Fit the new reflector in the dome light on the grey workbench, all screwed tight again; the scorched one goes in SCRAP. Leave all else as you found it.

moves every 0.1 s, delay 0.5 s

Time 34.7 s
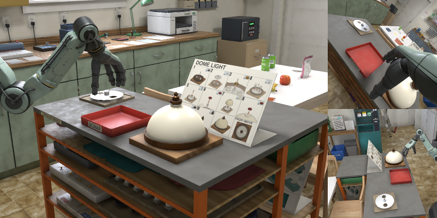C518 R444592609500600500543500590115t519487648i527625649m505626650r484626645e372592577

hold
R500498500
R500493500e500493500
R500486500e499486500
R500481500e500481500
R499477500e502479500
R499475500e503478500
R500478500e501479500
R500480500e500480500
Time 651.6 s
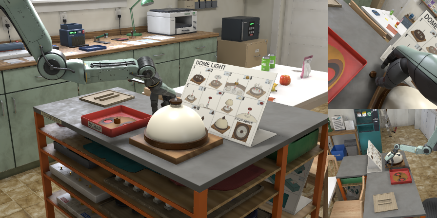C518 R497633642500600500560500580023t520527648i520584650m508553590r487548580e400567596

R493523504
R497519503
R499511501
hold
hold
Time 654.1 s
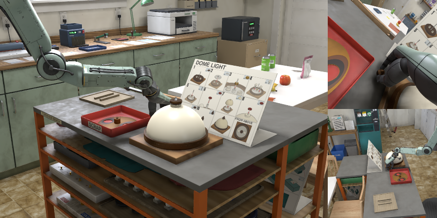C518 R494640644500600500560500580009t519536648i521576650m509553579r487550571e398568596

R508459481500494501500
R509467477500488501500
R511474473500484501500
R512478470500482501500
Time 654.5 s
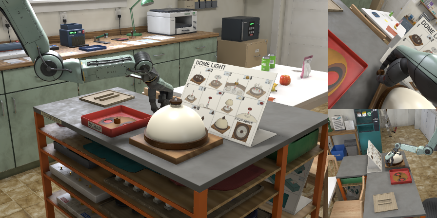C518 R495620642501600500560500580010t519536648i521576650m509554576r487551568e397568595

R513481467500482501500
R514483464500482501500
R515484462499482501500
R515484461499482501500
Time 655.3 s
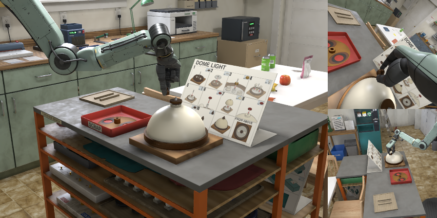C518 R504597617501600500520500598010t520536648i521576650m509554576r487551567e419558587

R503503491
R501500498
hold
R500499500500500499500
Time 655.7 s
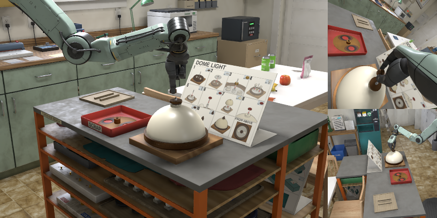C518 R510592603501600501497499600010t520536648i521576650m509554576r487551567e432547580

R499500500
R499500500500500500500
R500500500
hold
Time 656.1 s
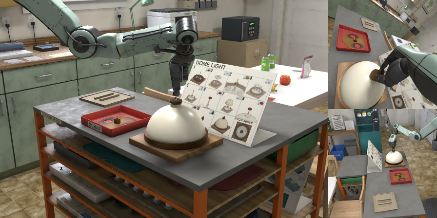C518 R511593599500600500492500600010t520536648i521576650m509554576r487551567e434545579

hold
hold
R500502500
R500504500
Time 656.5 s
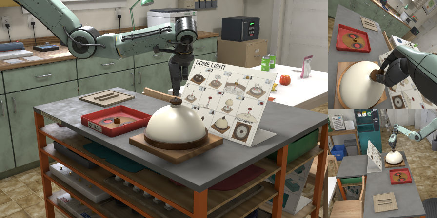C518 R511593599500600500492500600010t520536648i521576650m509554576r487551567e434545579

R500505501
R500505501
R500505500
R500505500
R500505500
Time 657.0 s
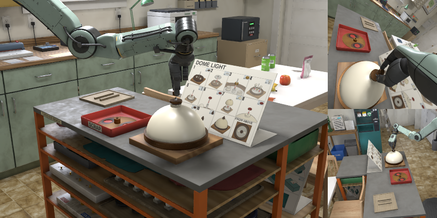C518 R511593599500600500492500600010t520536648i521576650m509554576r487551567e434545579

R500504500
R500502500
hold
hold
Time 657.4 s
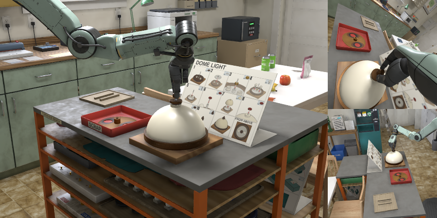C518 R511596599500600500492500600010t520536648i521576650m509554576r487551567e434545579

R501501500500517500500
R501500501500533500500
R499500501500539500500
R499501500500540500500
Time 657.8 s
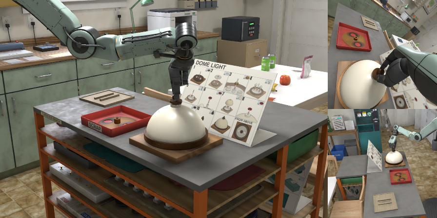C518 R511597599500600500492500600010t520536648i521576650m509554576r487551567e434545579

R500500500500540499500
R500500501500539499500
R500500500500538499500t503512497
R500500500500536500500
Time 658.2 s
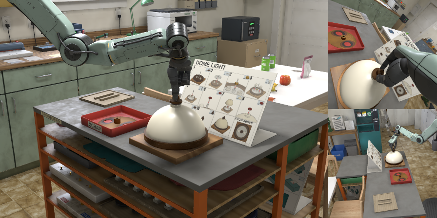C518 R511597599499600500539500592009t519536648i521575650m509554576r487551567e423555580

R500500500500535500500
R500501501499534499500
R500500501499534499500
R500500500499534500500
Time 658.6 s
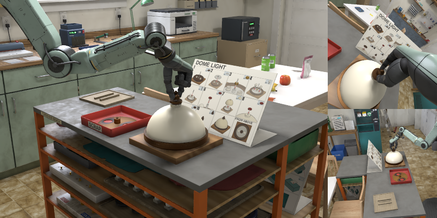C518 R511597599500600500580500560009t519536648i521575650m509553576r487551567e408564584

R500501500499534500500
R500500500499534500500
R500500500499535500500
R500501501499535500500
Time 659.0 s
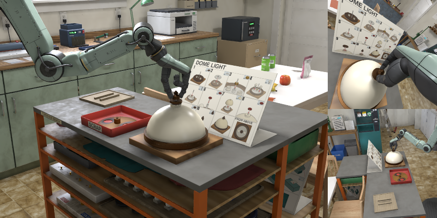C518 R511597599500600501600500505009t519536648i521575650m509553576r487551567e401567588

R500500501499536500500
R500500500499537500500
R500500500499538500500
R500500500500540501500
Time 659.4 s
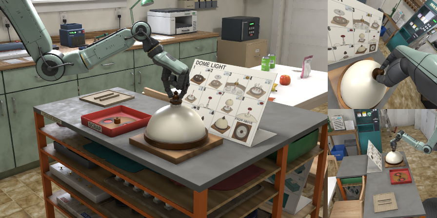C518 R511597599500600501592500460009t520536648i521575650m509553576r487551567e401567594

R500501500500541501500
R500500500499537501500t503508498i501493498
R500500500499522501500t501502500i500498500
R500500500t500499500i500501500
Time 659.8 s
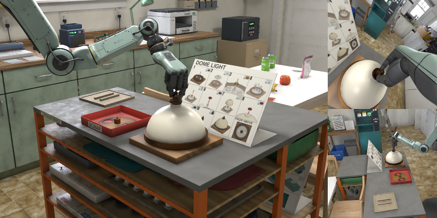C518 R511597599501600501549500413009t519536648i521575650m509553576r487551567e410562600

hold
Rt500499500i500501500
Ri500501500
Rt500497500i499503500
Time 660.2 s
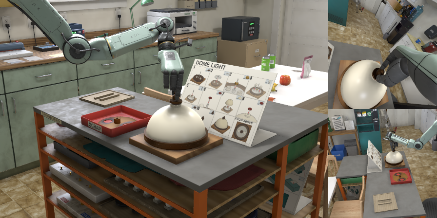C518 R511597599501600500509500400010t519535648i521576650m509553576r487551567e422554605

Rt500493500i499506500m500498503r500499504
Ri499506500m500500507r500499506
Rt500496500m500500507r500499508
Rm499500507r500499507
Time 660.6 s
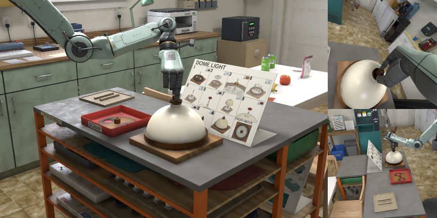C518 R511597599500600500509500400013t519534648i521577650m509553576r487551567e422554605

Ri500501500m499500503r500499506
Rm500500503r500499504
Rm500500503
Rm500499504r500499501
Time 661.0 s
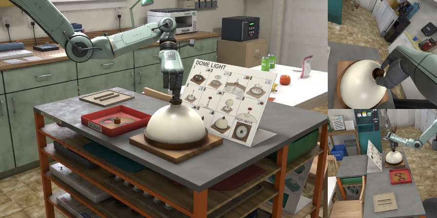C518 R511597599500600500509500400022t519528648i520584650m509553582r487550573e422554605

Rm500500503
Rm500501502
R500500500500496500500
R500500500500481500500
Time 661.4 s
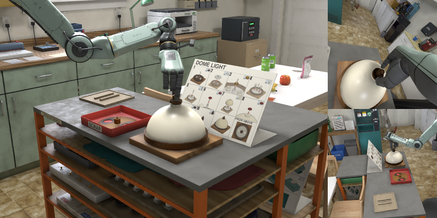C518 R511597599500600500509500400022t519527648i520585650m508552587r487549579e422553605

R500500500500466500500t500499500i499501500
R499500499500461500500t500498500
R499500499500460500500i500502500
R500500500500461499500i500501500
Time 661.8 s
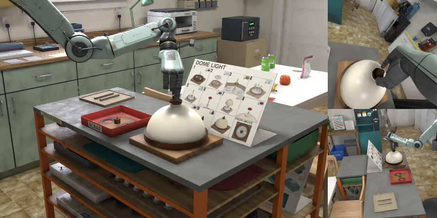C518 R511597599500600500515500401022t519527648i520585650m508553589r487548579e422554605

R501500500501463499500
R501500501501464500500
R500500501501465499500
R500501500501466499500
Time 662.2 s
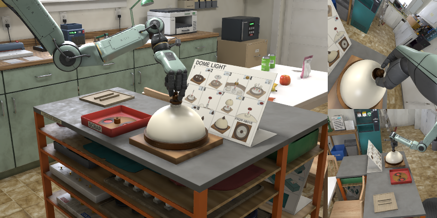C518 R511597599499600499562500422024t519526648i519586650m508553589r487548579e409563599

R500500500501467499500
R500500500501467500500
R500500500501466500500
R501500500501466500500
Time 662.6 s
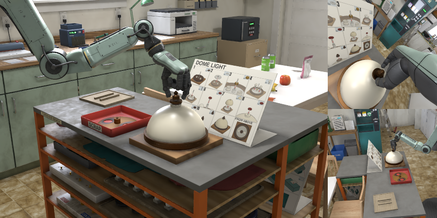C518 R511597599500600500596500473025t519526648i520587650m508553589r487548579e401567593

R500500500501466500500
R500500500501465500500
R500500500501464500500
R500500500501463500500
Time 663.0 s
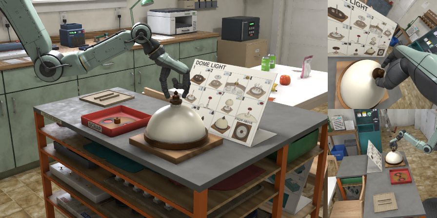C518 R511597599500600499597500525025t519526648i520587650m508553589r487548579e401567588

R500500500501462501500
R500499501500460501500
R501499501500459501500t501501500i500499500
R500499500501460501500t501505499i501495499m500500499r500500499
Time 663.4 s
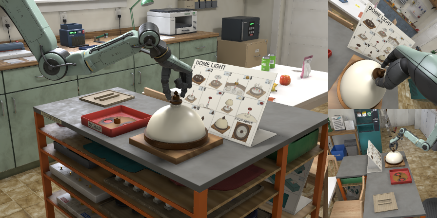C518 R511597599501600499570500571025t519526648i520587650m508553589r487548579e409563583

R500499500501462501500t500501500i500498500m500499500r500500501
R500499501500464501500t500504500i500496500
R499498501500466501500t500506501i500494501m500500501r500500501
R499498500500470501500t500510500i501490500
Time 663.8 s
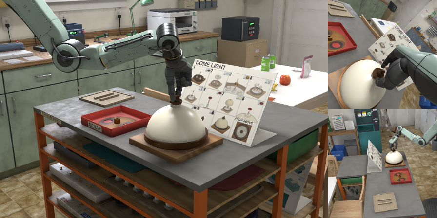C518 R511597599501600499523501597025t519526648i520586650m508553589r487548579e425553580

R500499501500482500500t500510500i501490500
R500499501500494500500t500503500i501495500
Rt500500499
R499500500499503500500t500505498i501494498m500500498r500500498
